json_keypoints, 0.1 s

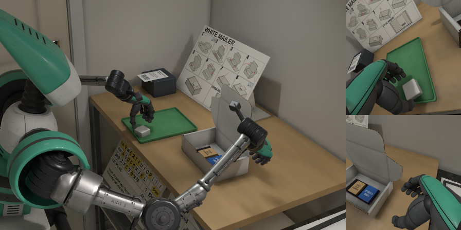R 671 -192 959, -17 48 -86, 98 18 -10, 60, tips 15 9 124, 21 85 125, 4 85 125, -13 85 122, -28 87 109. L 510 255 877, 1 1 -100, -94 -35 -1, 55, tips 15 -12 124, 21 -82 126, 4 -82 125, -13 -82 122, -27 -84 109. Base. Camera -95 -1323 1834, 37 80 -48, 91 -41 2
{"right": {"points": [691.8, -250.1, 1062.4, 631.7, -199.5, 963.1, 710.5, -185.3, 955.3], "thumb": [15.1, 9.3, 124.4], "index": [21.0, 84.9, 125.4], "middle": [3.6, 84.7, 124.8], "ring": [-12.5, 85.3, 121.7], "little": [-27.7, 87.1, 109.3]}, "left": {"points": [509.1, 254.9, 997.4, 474.9, 242.5, 877.0, 545.5, 268.5, 877.8], "thumb": [15.1, -11.7, 124.3], "index": [21.3, -81.7, 125.6], "middle": [3.8, -82.2, 125.3], "ring": [-12.6, -82.4, 121.9], "little": [-27.1, -84.4, 109.4]}, "base": [0.0, 0.0, 0.000]}

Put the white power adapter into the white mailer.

{"right": {"points": [691.9, -249.8, 1062.6, 631.7, -199.3, 963.4, 710.7, -185.0, 955.5], "thumb": [15.1, 9.2, 124.3], "index": [20.9, 85.0, 125.3], "middle": [3.7, 84.9, 124.8], "ring": [-12.5, 84.9, 121.7], "little": [-27.6, 87.1, 109.3]}, "left": {"points": [509.1, 255.2, 979.5, 475.3, 242.9, 859.0, 545.5, 268.6, 859.9], "thumb": [15.2, -11.4, 124.3], "index": [21.3, -81.5, 125.6], "middle": [3.8, -82.0, 125.3], "ring": [-12.6, -82.2, 121.9], "little": [-27.3, -85.2, 109.2]}, "base": [0.2, -0.1, 0.000]}
